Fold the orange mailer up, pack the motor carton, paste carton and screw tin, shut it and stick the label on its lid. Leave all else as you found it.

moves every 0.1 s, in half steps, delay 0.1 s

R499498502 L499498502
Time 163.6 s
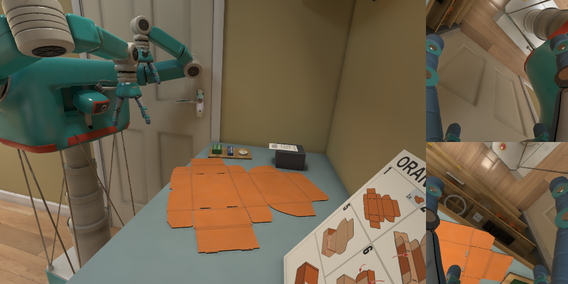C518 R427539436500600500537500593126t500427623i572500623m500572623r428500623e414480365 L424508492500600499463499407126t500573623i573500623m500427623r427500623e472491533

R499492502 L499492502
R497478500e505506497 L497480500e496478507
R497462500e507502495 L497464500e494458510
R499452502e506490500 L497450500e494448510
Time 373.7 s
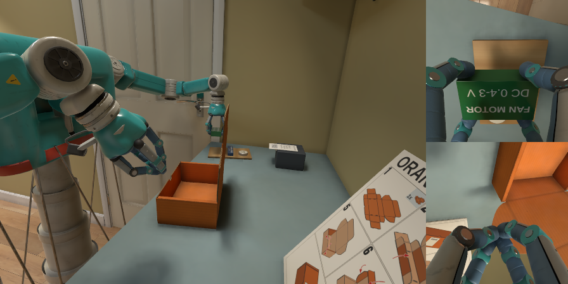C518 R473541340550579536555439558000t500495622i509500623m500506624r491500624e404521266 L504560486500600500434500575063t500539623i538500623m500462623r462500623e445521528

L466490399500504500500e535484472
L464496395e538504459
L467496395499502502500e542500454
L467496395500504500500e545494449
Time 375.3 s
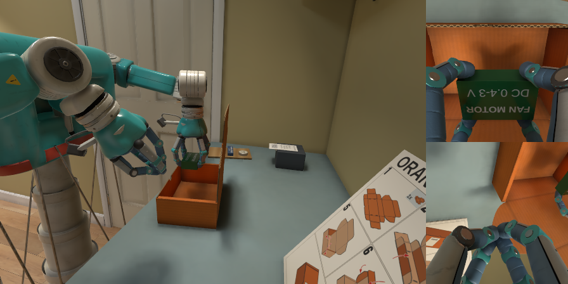C518 R473542340550579536555439558000t500495622i509500623m500506624r491500624e404521266 L485559392499600500438500578063t500539623i538500623m500462623r462500623e472516465

L504546432
L507566461
L509578487
L507574498
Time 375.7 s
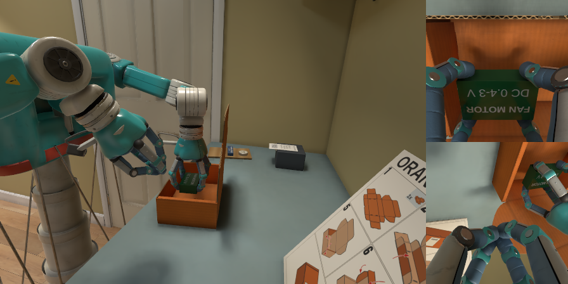C518 R473542340550579536555439558000t500495622i509500623m500506624r491500624e404521266 L487571379500600500438499578063t500539623i538500623m500462623r462500623e469518449

L504562501
L501548498
L500538500
L499520502
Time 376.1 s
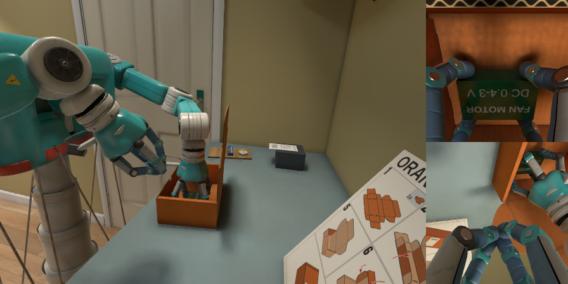C518 R473541340550579536555439558000t500495622i509500623m500506624r491500624e404521266 L488585379500600500438500578063t500539623i538500623m500462623r462500623e466525448

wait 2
Lt500490498i485500497m500515497r515500497
Lt500497499i495500499m500505499r505500499
Lt500501500i501500500m500499500r499500500
Lt500502500i502500500m500498500r498500500
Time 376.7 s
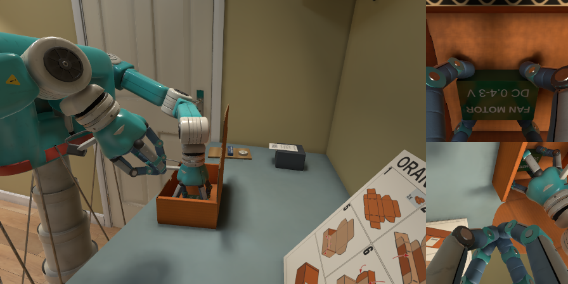C518 R473541340550579536555439558000t500495622i509500623m500506624r491500624e404521266 L488586379500600500438500578065t500539623i539500623m500461623r462500623e465527448

Lt500503500i503500500m500497500r497500500
Lt500504500i504500500m500496500r496500500
Lt500505500i505500500m500495500r495500500
Lt500503500
Li502500500m500498500
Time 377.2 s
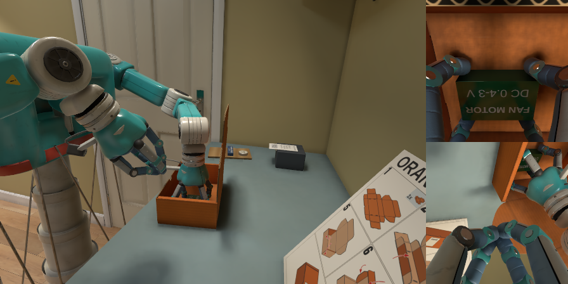C518 R473542340550579536555439558000t500495622i509500623m500506624r491500624e404521266 L488586379500600500438500578075t500545623i544500623m500456623r457500623e465527448

hold
hold
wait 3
L497490500
L496456502
